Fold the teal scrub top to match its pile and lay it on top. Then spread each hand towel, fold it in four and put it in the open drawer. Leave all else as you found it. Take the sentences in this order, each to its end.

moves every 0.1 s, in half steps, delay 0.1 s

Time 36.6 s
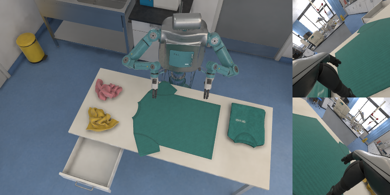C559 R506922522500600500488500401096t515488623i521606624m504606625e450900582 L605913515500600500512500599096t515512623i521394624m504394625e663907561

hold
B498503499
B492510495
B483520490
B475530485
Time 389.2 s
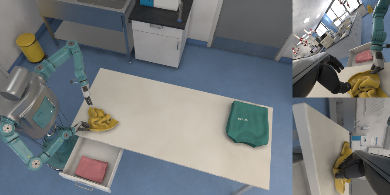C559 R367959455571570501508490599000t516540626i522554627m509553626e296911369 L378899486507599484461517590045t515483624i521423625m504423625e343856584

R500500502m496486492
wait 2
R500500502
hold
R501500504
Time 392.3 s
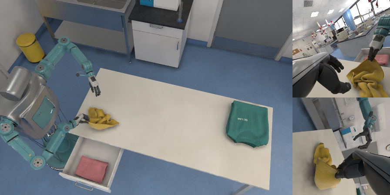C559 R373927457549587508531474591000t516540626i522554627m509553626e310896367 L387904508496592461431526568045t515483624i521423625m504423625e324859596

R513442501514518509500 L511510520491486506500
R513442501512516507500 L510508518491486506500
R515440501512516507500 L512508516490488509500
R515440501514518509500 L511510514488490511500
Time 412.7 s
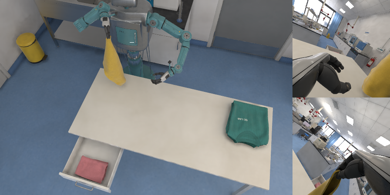C559 R421818573506582443508443419000t511540626i521552626m510554627e358837626 L502919554409534524525500597045t515483624i521423625m504423625e570881631

hold
hold
hold
hold
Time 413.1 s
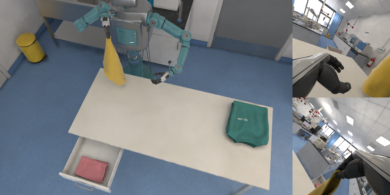C559 R421818573506582443508443419000t511540626i521552626m510554627e358837626 L502919554409534524525500597045t515483624i521423625m504423625e570881631

hold
hold
hold
hold
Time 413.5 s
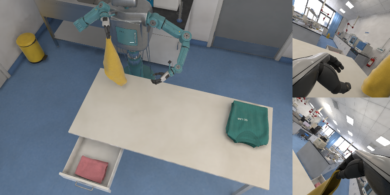C559 R421818573506582443508443419000t511540626i521552626m510554627e358837626 L502919554409534524525500597045t515483624i521423625m504423625e570881631

hold
hold
hold
hold
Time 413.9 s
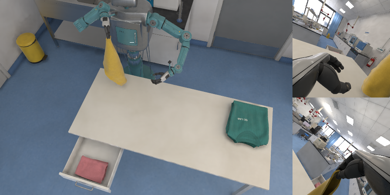C559 R421818573506582443508443419000t511540626i521552626m510554627e358837626 L502919554409534524525500597045t515483624i521423625m504423625e570881631

hold
hold
hold
hold
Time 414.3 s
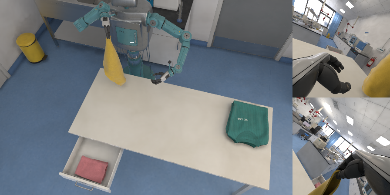C559 R421818573506582443508443419000t511540626i521552626m510554627e358837626 L502919554409534524525500597045t515483624i521423625m504423625e570881631

hold
R498500500500504498500 L496500501500498500500t500501500i500499500m500499500
R496500499499508494500 L492502502500496500500t500505500i500495500m500495500
R496500499496512493500 L491502504500496500500e502506510
R493500497496512493500 L491502504500494502500e501512512
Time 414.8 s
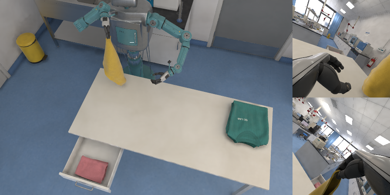C559 R420818573506581442503442419000t511540626i521552626m510554627e358837626 L501920555409534522523500597050t515486624i521420625m504420625e571882632

R493500497496514493500 L489502505500494502500e501510512
R493500497498516492500 L487502505499494502500
R493500497498518490500e503486503 L485504506499494502500
R491500498495520489500e498478509 L485504506500492502500
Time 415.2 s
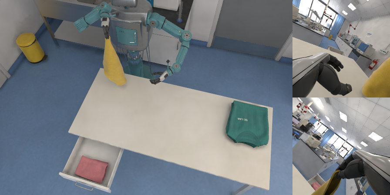C559 R419818572504580440493440420000t511540626i521551626m510554627e359836626 L499920555408533518520500598055t515488624i521418625m504418625e571883634

R489500498495520489500e499482506 L483502506500490500500e501510514
R489500496495522487500e506490501 L483502506500490500500e500514516
R491500496495522487500e507486503 L481504506500490502500
R491500496495524487500e506476507 L481504504499490502500
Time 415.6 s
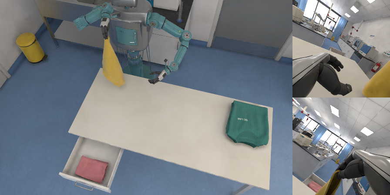C559 R417818572502577437476439424000t511541626i521551626m510554627e359833627 L495921556406533512513500599055t515488624i521418625m504418625e571885637

R489500496495524487500e502474510 L479504507499490502500
R489498496494526485500e507470511 L479502507499490502500e497518515
R489500496494526485500e510470510 L477506507500490502500e495522515
R489500496494526485500e512470509 L477504507500488502500
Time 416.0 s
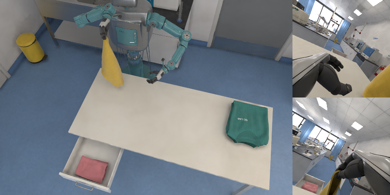C559 R414818570498574433454440434000t510541626i521551626m510554627e361826629 L490921557405531504505501600055t515488624i521418625m504418625e571889640

R488500494494528485500e514472509 L478504509500488502500
R487500495494528483500e518472508 L478504509500488502500
R487500495494528483500e519470510 L477506507499488502500
R488500494494528483500e520462516 L475506508499488502500
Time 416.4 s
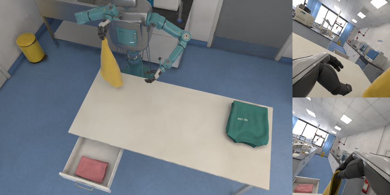C559 R412818569493572431436444448000t510541625i521551626m510554627e364820631 L485922559405530496496501600055t515488624i521418625m504418625e570892642

R489500496494528483500e525454521 L476506510500488502500
R487500497494530483500i497475487e526454523 L475504508500488502500
R487500495494530483500t510542480e528458522 L475504508499488502500
R488500494494528483500e531466519 L475504508499488502500e492514500
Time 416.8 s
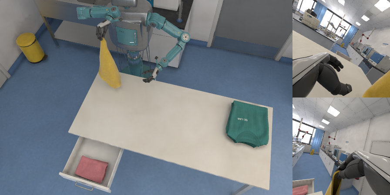C559 R409818568488570430422450463000t510541625i521551626m510555627e368813634 L481923560405528489488501599055t515488624i521418625m504418625e569894643

R488498494494528483500e532470515 L476506510501488504500
R487498495494530483500e534474513 L475502508499488504500
R487498495494530483500e534478513 L475502508499488502500
R488500494494528483500e533482511 L475504508500488502500
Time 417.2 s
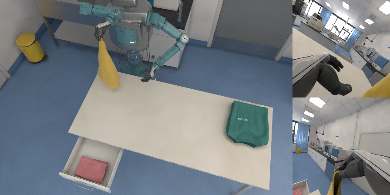C559 R406818567481569430410459484000t509541625i521550626m510555627e374807638 L476924561406526480480501598055t515488624i521418625m504418625e567898643

R488500494494526485500e533486509 L477506507500488502500
R488500494494526485500e532488507 L477504507500488502500
R488500494494526485500e534492504 L478504509500490502500
R488498494494526485500e534494504 L478504509500490502500
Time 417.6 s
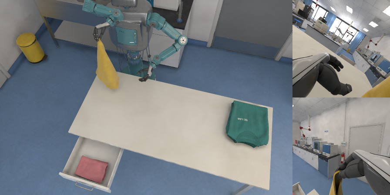C559 R403818566475569432404471506000t509542625i521550626m510555627e383803640 L470925563408524471470501595055t515488624i521418625m504418625e563903643

R489500496494526485500e531496503 L479504507500490502500
R491500496495524487500e531498501 L479502505499490502500
R491500496495522487500e531500499 L479504507498490500500
R490500494495522487500e531502499 L481504506500490502500
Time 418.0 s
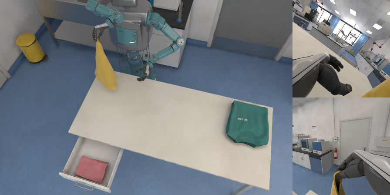C559 R400818565470569434405482524000t508542625i521550626m510555627e390803640 L466926564410523464463501593055t515488624i521418625m504418625e558909644

R490498494495520489500e528504498 L483504506500492502500
R491498496495520489500e528506498 L483504506500492502500
R491500498495518489500e526506498 L485504506500492500500
R493498497496516491500e526506498 L484502504498494500500
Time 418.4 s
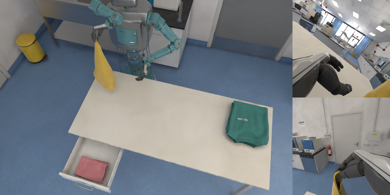C559 R398818564467570436408490537000t508542625i521550625m510555627e395804639 L463926565412522459458500591055t515488624i521418625m504418625e555913645

R493500497496514493500 L486502503499494502500
R493500497496514493500e523508495 L488502503500494502500
R495500497498512492500 L491502504500494500500
R498498499499510494500 L493500504500496500500
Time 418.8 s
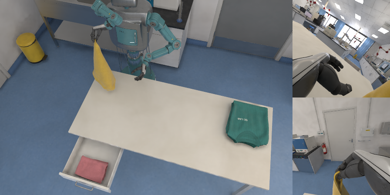C559 R397818563464570438412497548000t508542625i521549625m510555627e399805639 L460927566413521455453500589055t515488624i521418625m504418625e550917647

R498500499 L495502503
hold
hold
hold
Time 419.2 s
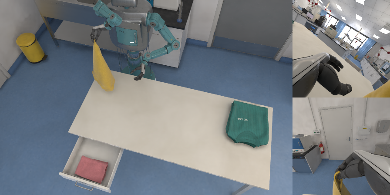C559 R396818563464571440414500551000t508542625i521549625m510555627e402807638 L459927566414521453452500588055t515488624i521418625m504418625e549918647

hold
hold
R498500500
hold
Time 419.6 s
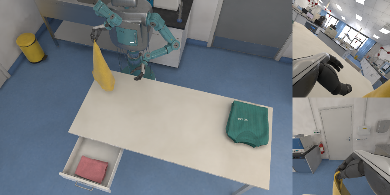C559 R396818563463571440414500551000t508542625i521549625m510555627e402807638 L459927566414521453452500588055t515488624i521418625m504418625e549918647

hold
hold
hold
hold
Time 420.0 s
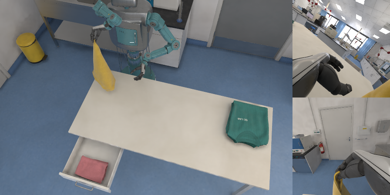C559 R396818563464571440414500551000t508542625i521549625m510555627e401807638 L459927566414521453452500588055t515488624i521418625m504418625e549918647

hold
hold
hold
hold
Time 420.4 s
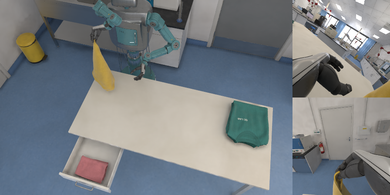C559 R396818563464571440414500551000t508542625i521549625m510555627e401807638 L459927566414521453452500588055t515488624i521418625m504418625e549918647

hold
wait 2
R500500500502498501500
R500500500507496503500
R498498500509492504500
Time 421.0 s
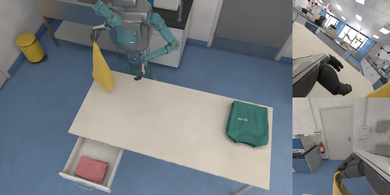C559 R396818563464571440414498550000t508542625i521549625m510555627e402807638 L459927566414521453452500588055t515488624i521418625m504418625e549918647

R500498500511490504500
R500498500513490503500
R500498498513490505500
R500498498516488507500
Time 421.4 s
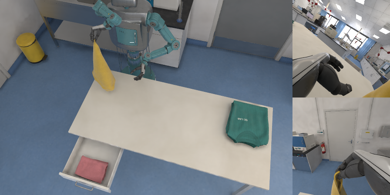C559 R396818563466576444411492544000t508542625i521549625m510555627e401807638 L459927566414521453452500588055t515488624i521418625m504418625e549918647

R500498498516486507500
R500498498518486508500
R500496498518484508500
R500498498520484508500
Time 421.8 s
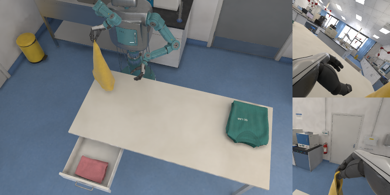C559 R396818563466580451408482533000t508542625i521549625m510555627e401807638 L459927566414521453452500588055t515488624i521418625m504418625e549918647

R500498500520484508500
R500498500523482509500
R500496498523482509500
R500496498523482509500e496506493
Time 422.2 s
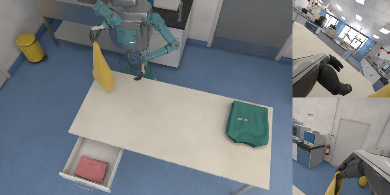C559 R396817563467585460406472517000t507543625i521549625m510556627e401807638 L459927566414521453452500588055t515488624i521418625m504418625e549918647

R501498498525480509500
R500500498525480511500
R500498498525480511500e496506493
R500498498525480511500 L500498500
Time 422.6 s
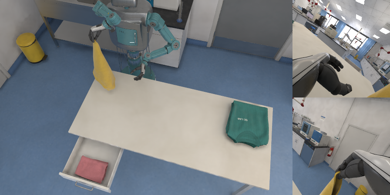C559 R396817563465589471407463498000t507543625i521549625m510556627e401808636 L459927566414521453452500588055t515488624i521418625m504418625e549918647

R499498496527480510500
R501498498527480510500e500508492
R504498499527480510500
R500500498525480511500
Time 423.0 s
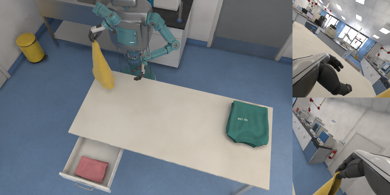C559 R396817563462591484412459477000t507543624i521548625m510556627e401810635 L459927566414521453452500588055t515488624i521418625m504418625e549918647

R500500498525478511500e496506493
R501498498527478510500
R501500498527480510500
R501500498527480510500
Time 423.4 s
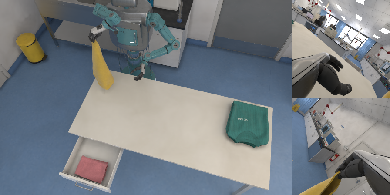C559 R396817563458590493419459458000t507544624i521548625m510556627e401811634 L459927566414521453452500588055t515488624i521418625m504418625e549918647

R501500498527478510500i497478488
R501500498525478511500
R501500498525480511500
R502498500525482511500
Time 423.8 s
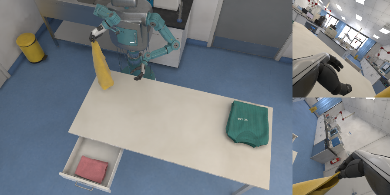C559 R396817563451587504430463439000t507544624i521548625m510556628e402811634 L459927566414521453452500588055t515488624i521418625m504418625e549918647

R504500499525482509500
R502500500523480509500
R501500498523480509500
R500498500523482509500
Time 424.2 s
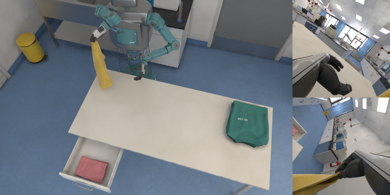C559 R396817563443581512444472422000t506545624i521548625m510557628e403812634 L459927566414521453452500588055t515488624i521418625m504418625e549918647

R502500500523484509500
R502500500520484508500
R502500500520484508500
R500500500518486508500
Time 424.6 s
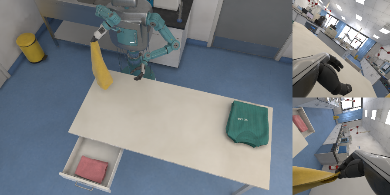C559 R396816563437576517454481413000t506545624i521547625m510557628e405813633 L459927566414521453452500588055t515488624i521418625m504418625e549918647

R502502500518486506500
R502502500516488507500
R500500500516488507500
R500500500513490505500
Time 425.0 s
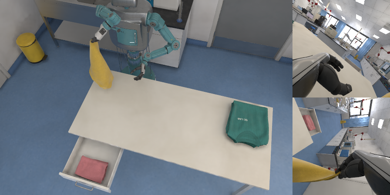C559 R396816563431569520464492407000t505545624i521547625m510557628e406814633 L459927566414521453452500588055t515488624i521418625m504418625e549918647

R502500500511490504500
R502500500509492504500
R500500500509494504500
R500500500507496503500
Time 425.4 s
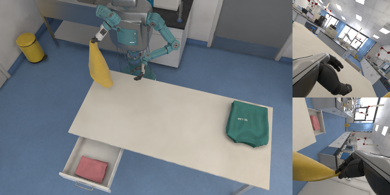C559 R396816563428566521470498404000t505545624i521547624m511557628e406814633 L459927566414521453452500588055t515488624i521418625m504418625e549918647

R500500500
Rt514537482
hold
hold
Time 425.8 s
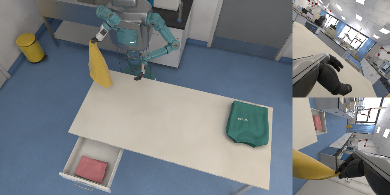C559 R396816563426564521472500404000t505546624i521547624m511557628e407815633 L459927566414521453452500588055t515488624i521418625m504418625e549918647

hold
hold
hold
hold
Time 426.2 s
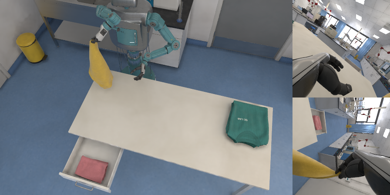C559 R396816563426564521472500404000t505546624i521547624m511557628e407815633 L459927566414521453452500588055t515488624i521418625m504418625e549918647

hold
hold
hold
hold
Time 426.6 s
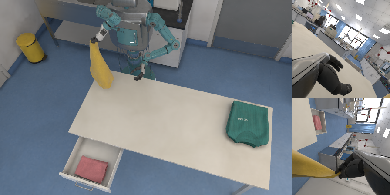C559 R396816563426564521472500404000t505546624i521547624m511557628e407815633 L459927566414521453452500588055t515488624i521418625m504418625e549918647

hold
hold
hold
hold
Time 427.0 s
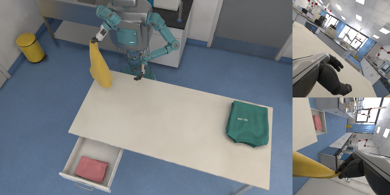C559 R396816563426564521472500404000t505546624i521547624m511557628e407815633 L459927566414521453452500588055t515488624i521418625m504418625e549918647

hold
hold
hold
hold
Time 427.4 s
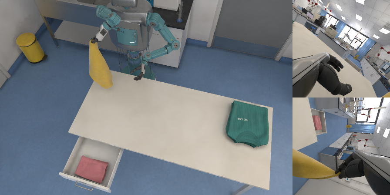C559 R396816563426564521472500404000t505546624i521547624m511557628e407815633 L459927566414521453452500588055t515488624i521418625m504418625e549918647

hold
hold
hold
hold
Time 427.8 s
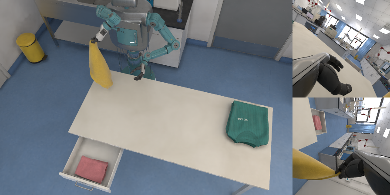C559 R396816563426564521472500404000t505546624i521547624m511557628e407815633 L459927566414521453452500588055t515488624i521418625m504418625e549918647

hold
hold
hold
hold
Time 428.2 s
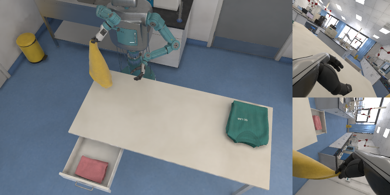C559 R396816563426564521472500404000t505546624i521547624m511557628e407815633 L459927566414521453452500588055t515488624i521418625m504418625e549918647

hold
hold
hold
hold
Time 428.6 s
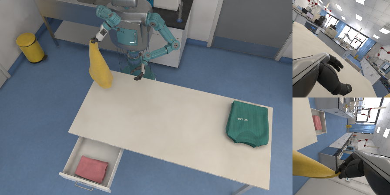C559 R396816563426564521472500404000t505546624i521547624m511557628e407815633 L459927566414521453452500588055t515488624i521418625m504418625e549918647

hold
hold
hold
hold
